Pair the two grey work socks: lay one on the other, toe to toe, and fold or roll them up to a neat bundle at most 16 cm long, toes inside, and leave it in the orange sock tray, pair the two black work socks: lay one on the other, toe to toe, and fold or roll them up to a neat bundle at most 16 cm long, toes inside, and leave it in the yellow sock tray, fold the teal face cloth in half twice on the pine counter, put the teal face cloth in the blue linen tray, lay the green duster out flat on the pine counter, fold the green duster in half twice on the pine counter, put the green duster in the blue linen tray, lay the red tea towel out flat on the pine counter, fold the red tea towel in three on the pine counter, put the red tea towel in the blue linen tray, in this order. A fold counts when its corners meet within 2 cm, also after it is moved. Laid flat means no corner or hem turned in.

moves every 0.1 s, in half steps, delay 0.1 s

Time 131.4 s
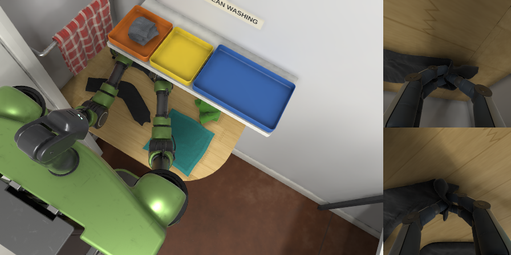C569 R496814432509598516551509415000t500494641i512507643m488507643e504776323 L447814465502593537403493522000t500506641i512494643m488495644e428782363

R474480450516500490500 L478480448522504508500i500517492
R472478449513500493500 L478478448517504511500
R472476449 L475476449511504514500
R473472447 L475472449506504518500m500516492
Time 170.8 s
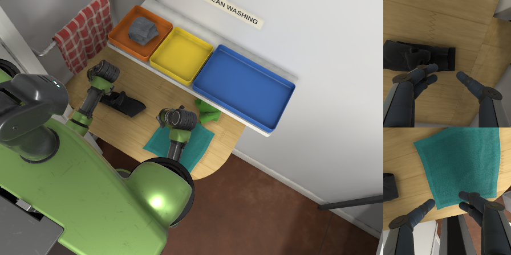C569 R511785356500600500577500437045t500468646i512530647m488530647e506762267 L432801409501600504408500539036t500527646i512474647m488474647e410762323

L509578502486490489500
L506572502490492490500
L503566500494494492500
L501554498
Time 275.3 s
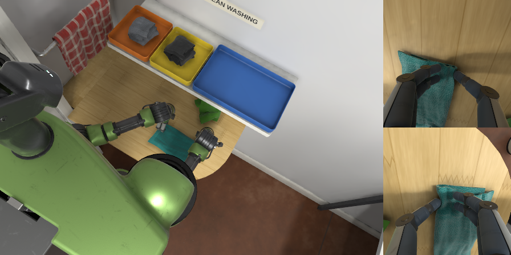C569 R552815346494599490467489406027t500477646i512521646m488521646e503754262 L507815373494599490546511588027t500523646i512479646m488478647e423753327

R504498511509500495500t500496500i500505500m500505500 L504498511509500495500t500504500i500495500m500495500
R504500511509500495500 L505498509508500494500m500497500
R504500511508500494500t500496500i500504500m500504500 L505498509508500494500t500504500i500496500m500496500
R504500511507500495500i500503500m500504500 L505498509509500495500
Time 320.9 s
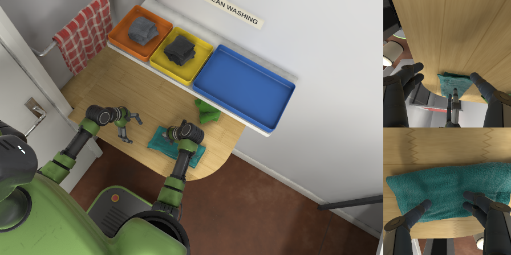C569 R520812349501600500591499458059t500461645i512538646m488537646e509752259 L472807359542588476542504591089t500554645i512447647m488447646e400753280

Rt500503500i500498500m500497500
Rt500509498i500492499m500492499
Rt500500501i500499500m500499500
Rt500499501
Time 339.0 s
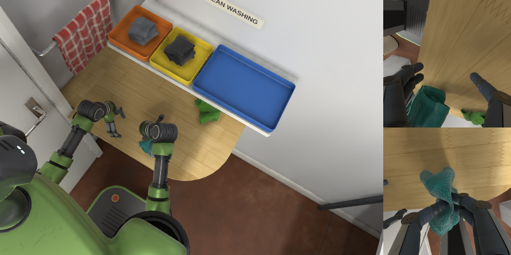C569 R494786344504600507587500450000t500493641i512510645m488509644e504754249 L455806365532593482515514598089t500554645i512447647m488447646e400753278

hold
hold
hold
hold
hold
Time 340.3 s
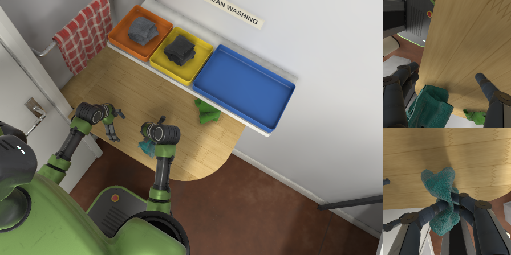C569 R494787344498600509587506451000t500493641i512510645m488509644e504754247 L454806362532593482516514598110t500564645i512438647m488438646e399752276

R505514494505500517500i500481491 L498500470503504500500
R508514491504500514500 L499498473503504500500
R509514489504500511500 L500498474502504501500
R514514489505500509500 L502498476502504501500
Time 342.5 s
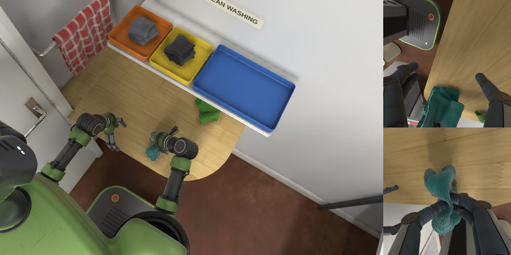C569 R501792339480597516584525453000t500492641i512510645m488509644e503754240 L456806351529594484522510597110t500564645i512438647m488438646e393750269

R484466510
R480464512
R479466514
R475466515
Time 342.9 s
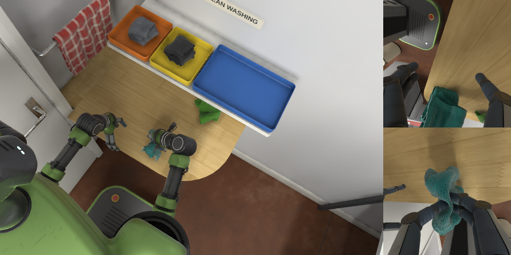C569 R499787341480597516584525453000t500492641i512510645m488509644e504754241 L456806351529594484522510597110t500564645i512438647m488438646e393750269

R473468517
R471470517
R468472518
R471476517502500501500
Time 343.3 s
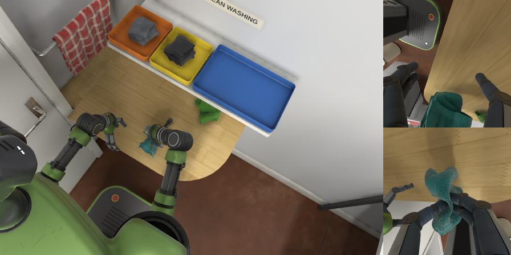C569 R494782344480597516584525452000t500492641i512510645m488509644e504754244 L456806351529594483522510597110t500564645i512438647m488438646e393750269

R472478516
R477484512
R480488509
hold
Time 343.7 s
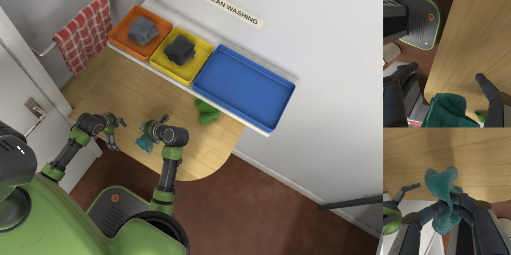C569 R490779346480597516584525453000t500492641i512510645m488509644e504754247 L456806352529594483522510597110t500564645i512438647m488438646e393750269

hold
hold
R498498499
hold
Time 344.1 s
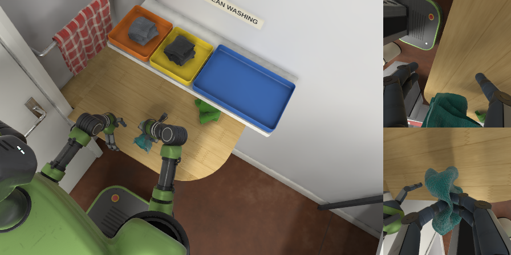C569 R490779347480597516584525453000t500492641i512510645m488509644e504754247 L456806352529594483522510597110t500564645i512438647m488438646e393750269

hold
hold
hold
hold
hold
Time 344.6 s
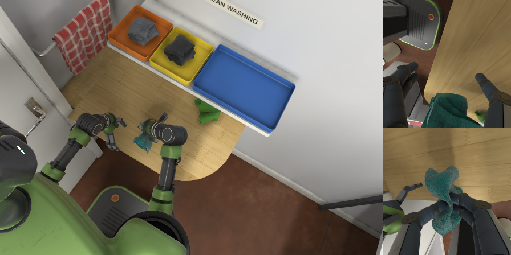C569 R490779347480597516584526453000t500492641i512510645m488509644e504754247 L456806351529594483522510597110t500564645i512438647m488438646e393750269

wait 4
R505498497498500499500
R514498496498500496500
R525498495497500495500
R536500493496498492500
R546500491496498489500
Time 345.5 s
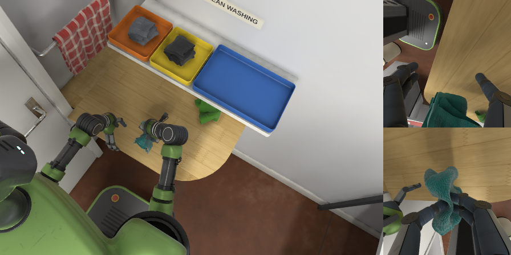C569 R492779346482597515585523453000t500493641i512510645m488509644e505754248 L456806351529594483522510597110t500564645i512438647m488438646e393750269

R553500492494498488500
R554502490494500488500
R556502491494500488500 L500498497
R554504490494498485500
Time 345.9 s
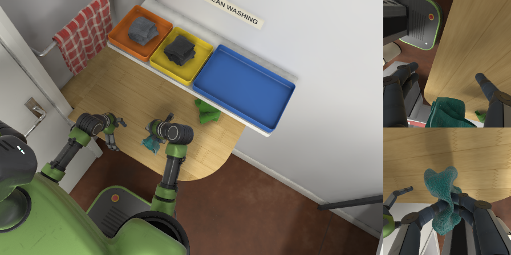C569 R500779345487598512586517453000t500493641i512510645m488509644e505753250 L456806352529594483522510597110t500564645i512438647m488438646e393750269

R555504493494498485500
R552504493494498485500
R551506495493498487500
R549508494493500487500
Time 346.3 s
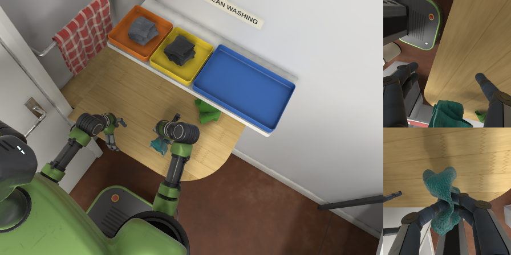C569 R508780345494599510588510453000t500493641i512510645m488509644e506753251 L456806351529594484522510597110t500564645i512438647m488438646e393750268

R549508494493498487500
R549510494494500488500
R549514494
R548524495497500495500
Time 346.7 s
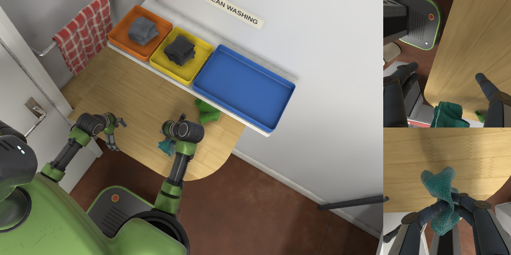C569 R517782344501600506588501453000t500493641i512510645m488509644e508753254 L456806351529594484522510597110t500564645i512438647m488438646e393750268

R541530497
R522532502500500503500
R499530507502500507500
R475528515504500511500
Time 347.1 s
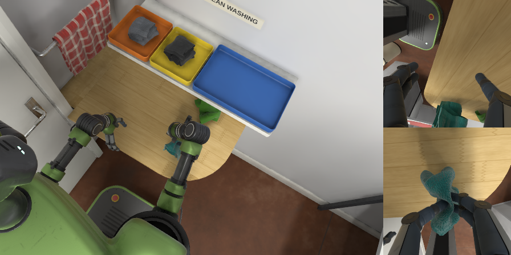C569 R522786344502600505589500453000t500493641i512510645m488509644e509753254 L456806351529594484522510597110t500564645i512438647m488438646e393750268

R461526520506498512500
R453522523506498515500
R454518525509500518500
R458516523509500518500
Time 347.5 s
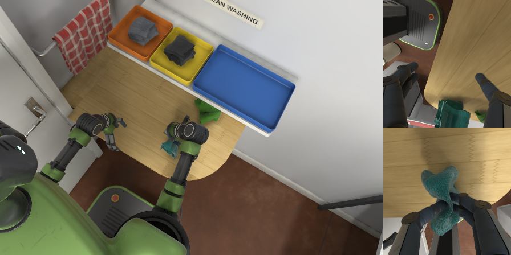C569 R517790347495600507589508454000t500493641i512510645m488509644e508753255 L456806351529594484522510597110t500564645i512438647m488438646e393749268

R462512521509500518500
R469510516509500515500
R476506511507500511500
R485502506505500507500
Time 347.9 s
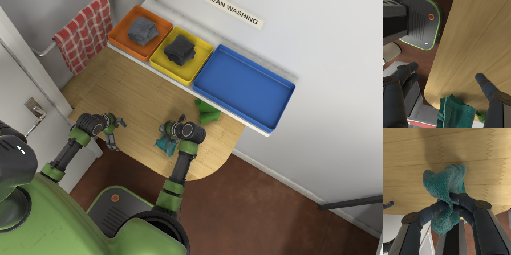C569 R511792350487599511588517455000t500493641i512510645m488509644e508753255 L456806351529594484522510597110t500564645i512438647m488438646e393750268

R492500501502500504500
hold
Rt500520488
hold
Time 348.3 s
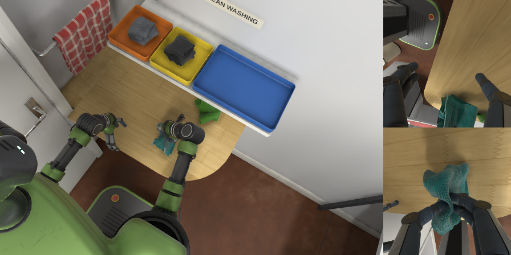C569 R509793351484598513587520455000t500493641i512510645m488509644e508753254 L456806351529594484522510597110t500564645i512438647m488438646e393750268

hold
R498502499502500501500
R500504497
R500508497502500504500
R501512498502500507500
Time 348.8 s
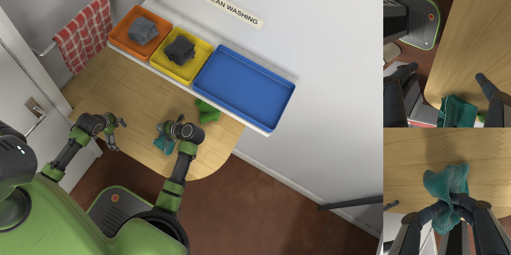C569 R509794351483598513587521455000t500493641i512510645m488509644e508753254 L456806351529594484522510597110t500564645i512438647m488438646e393750268

R503516497502500507500
R503520497502500507500
R504522495502500507500
R504522495502500507500
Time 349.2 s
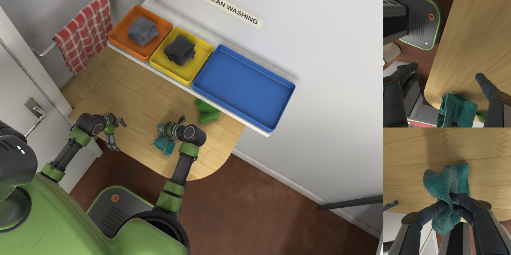C569 R510796351479597514586525455000t500493641i512510645m488509644e508753254 L456806351529594484522510597110t500564645i512438647m488438646e393750268

R504522495502500504500
R504522495
R504520495498500499500
R507520495
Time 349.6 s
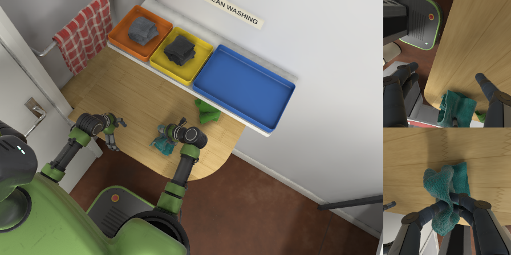C569 R510800351478596515586527456000t500493641i512510645m488509644e508753254 L456806351529594484522510597110t500564645i512438647m488438646e393750268

R507518495498500496500
R507516495
R504514495
R504510495
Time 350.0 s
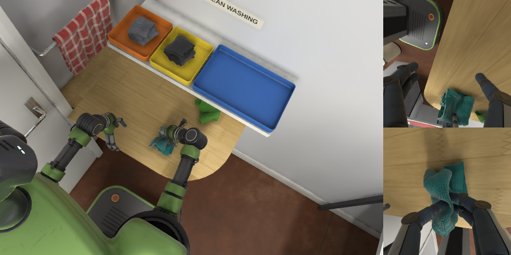C569 R511803350479597514586525455000t500493641i512510645m488509644e508753253 L456806351529594484522510597110t500564645i512438647m488438646e393750268

R503506497498500499500
hold
hold
hold
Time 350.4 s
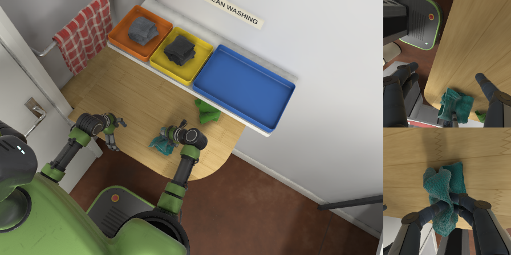C569 R512804350480597513586524455000t500493641i512510645m488509644e508753254 L456806351529594484522510597110t500564645i512438647m488438646e393750268

R498492499 L502494504500496500500t500495500i500504500m500505500
R498482499500504500500 L505488509500492500500t500487500i500511500m500512500
R498470499500506500500 L508480519502484501500i500511500m500512500
R497458497500510500500 L513474526503476503500t500488500i500511500m500512500
R496448499500512500500 L516466534503470503500t500494500i500504500m500501500
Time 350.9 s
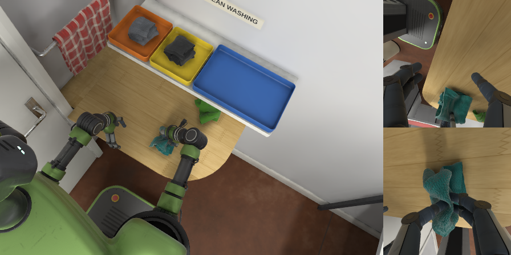C569 R512802350480597513586524454000t500493641i512510645m488509644e508753253 L456804353530594485519510598091t500554645i512446647m488447646e393750269

R494440501500514500500 L518462538503464503500t500492500i500505500m500506500
R494438501499516502500 L518462541503462503500t500497500i500503500m500504500
R494440501499520502500 L517466539503462503500t500490500i500511500m500512500
R494442501502526501500 L517468539506464502500t500488500i500512500m500512500
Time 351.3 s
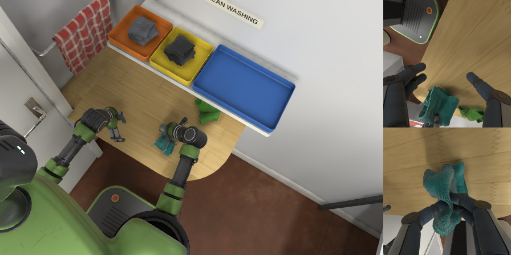C569 R511794350481597514582524448000t500493641i512509645m488509644e508753252 L459799359531595491501509600076t500546645i512452647m488454646e394751274

R493444499502532501500 L514470537507466501500t500488500i500512500m500512500
R490444500502538501500 L514470537508466499500t500495500i500510500m500505500
R490446500500540500500 L513472534507468498500t500496500i500505500m500505500
R489446501500540500500 L513474534507468498500t500495499i500503499
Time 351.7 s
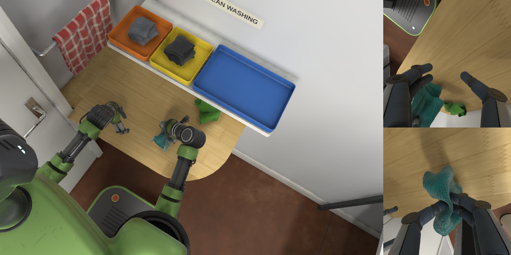C569 R510784351483597518571524434000t500493641i512509645m488509644e506753249 L462794366531595501480505598051t500534645i512467647m488466647e397752280

R487450500500540500500 L512476533507468498500t500484496i500510498m500512498
R486452499500542500500 L512476533508468499500t500497500i500503500m500503500
R486452499500542500500 L510478532508468499500t500504501i500500501m500499500
R484454497503542500500 L510480529510468498500m500496501
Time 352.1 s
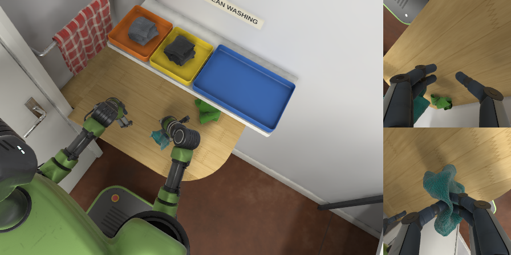C569 R509777351487597520557524422000t500493641i512509645m488509644e505754246 L464791371531595509466502594034t500524643i512473646m488473646e399753283

R484456497503540500500 L509482528510468498500i500498500
R484462497501538498500 L505486525507470498500
R486466499500534500500 L505488522507474498500
R488474498500528500500i500482491 L505490517506480499500
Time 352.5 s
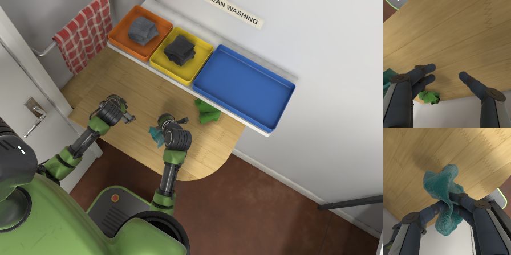C569 R506770351493597523537524410000t500493641i512509645m488509644e504754244 L465788376530594520448498586044t500531645i512470647m488470647e402754288

R491480498500520500500 L503494513504484498500
R494488498500512500500 L502496507503490500500
hold
hold
